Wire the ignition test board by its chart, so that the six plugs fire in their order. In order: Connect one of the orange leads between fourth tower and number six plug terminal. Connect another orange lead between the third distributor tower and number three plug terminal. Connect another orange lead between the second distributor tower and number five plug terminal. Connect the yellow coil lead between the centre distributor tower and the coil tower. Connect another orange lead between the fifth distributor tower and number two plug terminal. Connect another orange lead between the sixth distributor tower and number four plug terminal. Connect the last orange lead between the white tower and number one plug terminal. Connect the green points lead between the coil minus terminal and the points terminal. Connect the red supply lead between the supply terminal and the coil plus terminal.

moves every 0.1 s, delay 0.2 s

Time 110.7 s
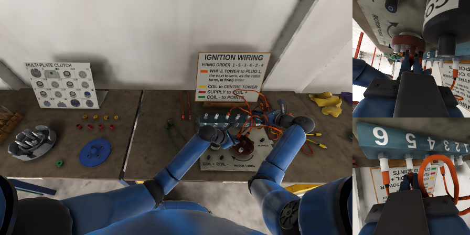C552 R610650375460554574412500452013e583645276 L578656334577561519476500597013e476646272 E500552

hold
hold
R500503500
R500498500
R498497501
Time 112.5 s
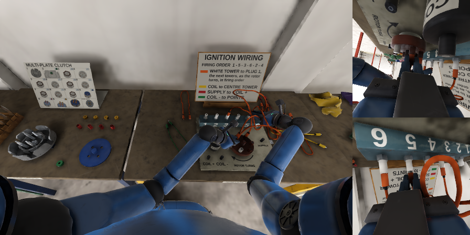C552 R609651376460554574412501452013e582645276 L578656334577561519476500597013e476646273 E500552

R498513500
hold
hold
R498504500
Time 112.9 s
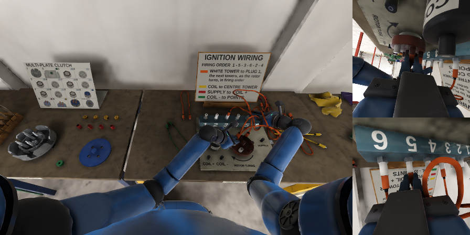C552 R609652376460553575412501452013e582645276 L578656334577561519476500597013e476646273 E500552

R498499500
R497498500
hold
hold
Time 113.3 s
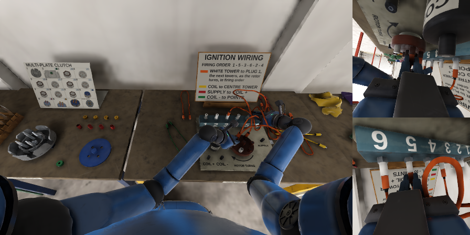C552 R609652375460554574412500452013e582645276 L578656334577561519476500597013e476646272 E500552

R498497499
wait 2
R498502499
R498506499
R498507499
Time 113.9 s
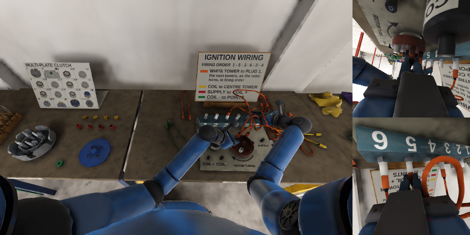C552 R609652375460555573412500452013e582645276 L577656334577561518477500597013e476646272 E500552

hold
hold
R498504500498500500517 L500501500500500500510
R498502500
hold
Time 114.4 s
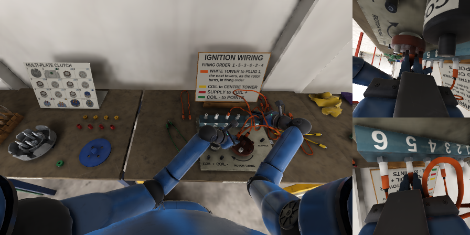C552 R609652376460554575412501452013e582645276 L578656334577561519476500597013e476646272 E500552

hold
R499500500
hold
L500499500
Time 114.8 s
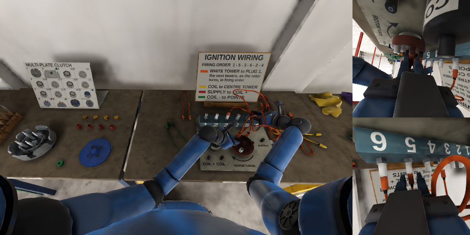C552 R609653375460555574412500452030e582645275 L578657334577561519476500597023e476646272 E500552

hold
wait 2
R506494488 L493494498
R513487476 L485488496
R517478467500500498500 L480484495
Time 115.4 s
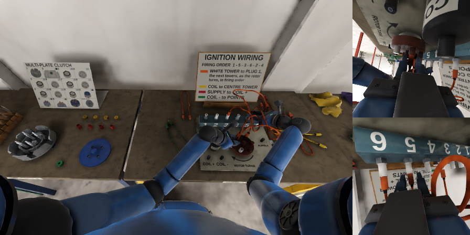C552 R609652375460555573412500452030e582645275 L577656334577561519476500597023e476646272 E500552

R520470463499500495500 L476481495
R522464462498500490500 L473477496500499500500
R524461463497500486500 L472475498499497500500
R524459465498502482500 L472473502499496500500
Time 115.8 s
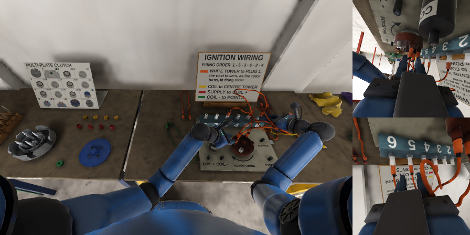C552 R618639358465559573412507453030e586645271 L566647332577561520476500597023e471648270 E500552

R525459465500505478500 L472473505500494500500
R528464462502507475500 L472473508500492500500
R532470458503508473500 L471474512500491500500
R534482453500508471500 L470476514500491500500
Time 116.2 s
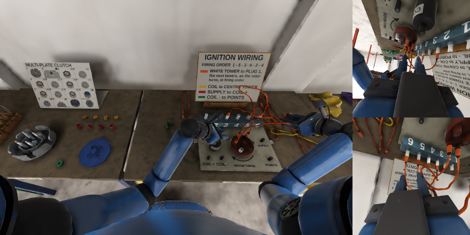C552 R630622342491566574416535459030e591644269 L554635334575560526467500594023e468649270 E500552

R535495450495507471500 L468480516500490501500
R534510450489506474500 L466485517500489501500
R532524452482505478500 L464489517500489500500
R527538458477504484500 L463493517500489500500
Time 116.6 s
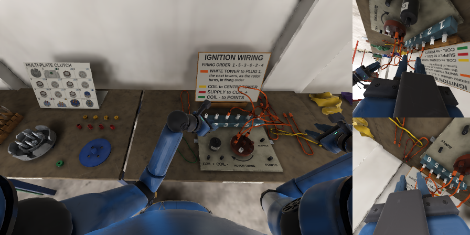C552 R643619323523566571431562464030e590646263 L542627339571561536455500589023e467648273 E500552

R521548464474503490500 L464495517500490500500
R517554468474502496500 L466496516500491500500
R514554471475501501500 L469496515500492501500
R511550474480501503500 L474496512500494501500
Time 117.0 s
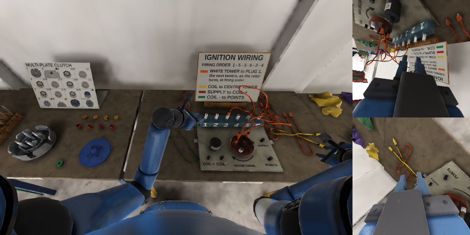C552 R654639304540582541441557443030e582650257 L524624348564560548440500580023e462649274 E500552

R510543478485501503500 L479496510500496500500
R508534483490501501500 L482497508500497500500
R506524488494500499500 L486498506
R503513493497500499500 L492499503500499500500
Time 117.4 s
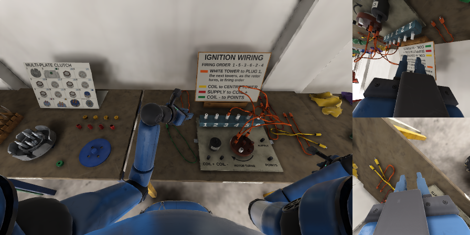C552 R659658294537591520439541432030e578652255 L513622352560561552435500576023e459649276 E500552

hold
hold
hold
hold
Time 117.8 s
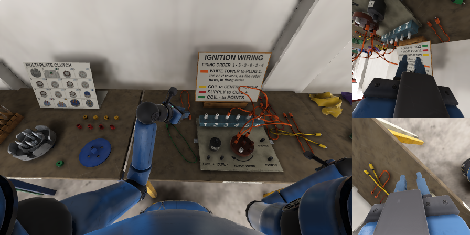C552 R660661292538591518439539431030e576652254 L511622353560561552434500575023e458649276 E500552

R500499500 L500499500
R500496500 L500496500
R500490500e500491500 L500490500e500491500
R500483500e499482500 L500483500e500483498
R500478500e499478500 L500478499e500478499
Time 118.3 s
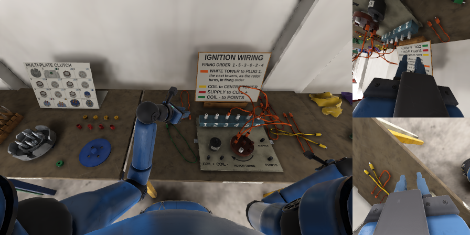C552 R660661292538591518439539431030e577652255 L512621353560561552434500575023e459649277 E500552

R499474499e502478501 L500474499e502478503
R500474500e502479501 L500474500e502478504
R500478500e500480500 L500478500e501479501
R500481500e499480500 L500481500e500480499
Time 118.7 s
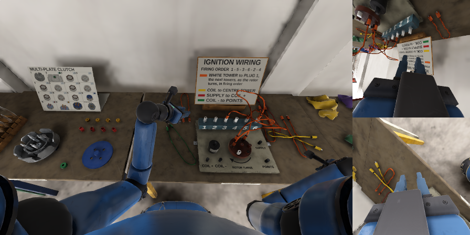C552 R659660293538591518439539431030e577652255 L512620353560561552434500575023e459648278 E500552

R500480500e499480500 L500480500e500480499
R500480500e499480500 L499480500e500480499
R500479500e500480500 L499479500e500480500
R500480500e499480500 L500480500e500480499
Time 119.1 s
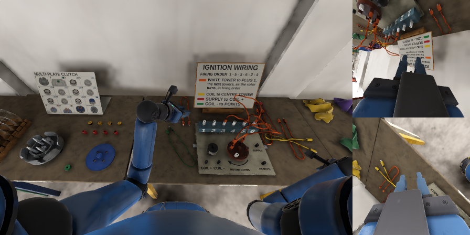C552 R660660293538591518439539431030e577651255 L512620353560561552434500575023e459647278 E500552

R500480500e499480500 L500480500e500480499
R500480500e499480500 L500480500e500480499
R500481500e499480500 L500481499e500480498
R500485500e496481499 L500485499e499482495
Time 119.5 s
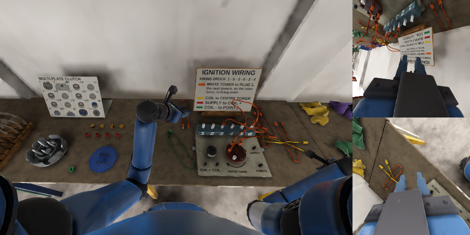C552 R660660293538591518439539431030e577652255 L511620353560561552434500575023e459648278 E500552

R500492499e497488499 L500492500e499489495
hold
R500499500
hold
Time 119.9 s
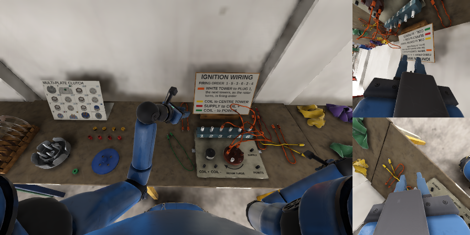C552 R660661293538591518439539431030e576652255 L512622353560561552434500575023e458649276 E500552

hold
hold
hold
B500496500
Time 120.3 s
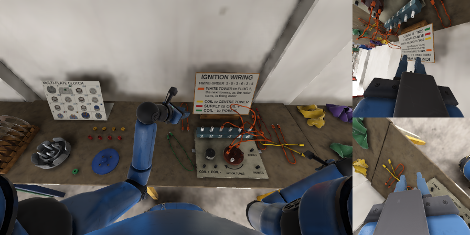C552 R660661292538591518439539431030e577652254 L511622353560561552434500575023e458649276 E500552

B500491500
B499487500
B498483500
B498478500
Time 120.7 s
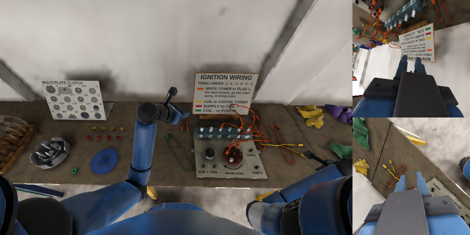C552 R660661292538591518439539431030e578652254 L512622353560561552434501575023e459649276 E500552

B498473500
L501499499 B498470500
B497466500
B497463500
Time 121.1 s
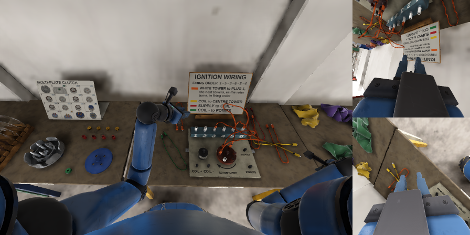C552 R660661293538591518439539431030e577652255 L512622353560561552434500575023e459649277 E500552

B496460500
B496457500
B496454500
B496452500
